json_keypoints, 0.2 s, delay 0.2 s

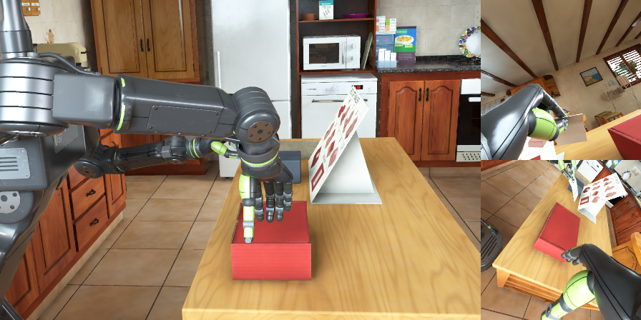R 497 -291 171, -5 -8 -100, 25 96 -9, 96, tips 15 -12 123, 21 106 124, 4 106 125, -13 107 122, -28 104 102. L 492 194 169, 78 -45 -43, -46 5 -89, 0, tips 15 -41 123, 17 -51 125, 6 -45 63, -10 -43 56, -22 -42 51. Base. Camera 478 -1135 518, 0 96 -27, 100 -1 -4
{"right": {"points": [502.7, -281.0, 290.7, 482.7, -346.6, 176.4, 511.6, -234.8, 166.0], "thumb": [15.0, -12.2, 123.0], "index": [21.4, 105.9, 124.2], "middle": [4.2, 106.3, 125.0], "ring": [-12.9, 106.7, 121.8], "little": [-27.8, 104.3, 102.1]}, "left": {"points": [397.7, 248.1, 221.1, 487.1, 194.9, 160.4, 496.3, 194.0, 178.1], "thumb": [14.8, -41.0, 123.3], "index": [16.6, -51.1, 125.1], "middle": [6.3, -44.9, 62.9], "ring": [-10.5, -43.3, 55.7], "little": [-22.0, -41.7, 51.2]}, "base": [0.0, 0.0, 0.000]}

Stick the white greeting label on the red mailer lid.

{"right": {"points": [502.8, -281.6, 290.5, 482.8, -346.8, 176.2, 511.6, -235.5, 165.9], "thumb": [14.9, -12.1, 123.0], "index": [21.0, 105.4, 124.1], "middle": [4.2, 106.4, 125.0], "ring": [-12.8, 106.2, 121.8], "little": [-27.7, 104.2, 103.0]}, "left": {"points": [399.3, 148.7, 221.4, 488.7, 95.6, 160.6, 497.9, 94.6, 178.3], "thumb": [16.1, -51.2, 119.8], "index": [18.6, -38.8, 120.0], "middle": [6.3, -44.9, 62.8], "ring": [-10.2, -42.7, 55.8], "little": [-21.4, -41.2, 51.7]}, "base": [0.0, -0.1, 0.000]}
